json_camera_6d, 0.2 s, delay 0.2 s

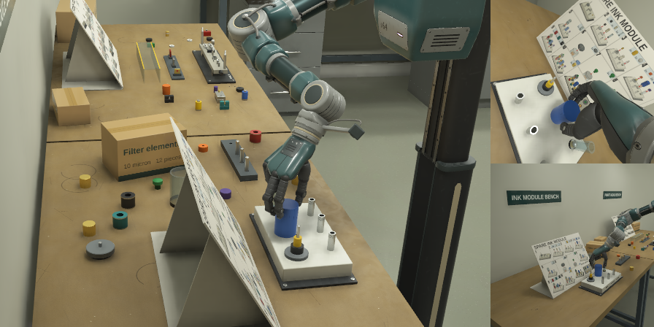R 86 85 1473, -5 90 44, -69 28 -67, 49, tips 17 16 125, 24 79 125, 6 79 126, -10 43 56, -22 42 51. Base. Camera 803, 5 -90 -43
{"arm": {"position": [0.086, 0.085, 1.473], "rotation": [0.723, 0.338, -0.602, -0.688, 0.285, -0.667], "gripper": 0.049, "thumb": [0.017, 0.016, 0.125], "index": [0.024, 0.079, 0.125], "middle": [0.006, 0.079, 0.126], "ring": [-0.010, 0.043, 0.056], "little": [-0.022, 0.042, 0.051]}, "base": [0.000, 0.000, 0.000]}

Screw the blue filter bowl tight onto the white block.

{"arm": {"position": [0.086, 0.085, 1.472], "rotation": [0.999, 0.050, 0.008, -0.014, 0.429, -0.903], "gripper": 0.038, "thumb": [0.015, 0.023, 0.125], "index": [0.024, 0.078, 0.125], "middle": [0.006, 0.076, 0.126], "ring": [-0.010, 0.041, 0.066], "little": [-0.021, 0.039, 0.060]}, "base": [0.000, 0.000, 0.000]}
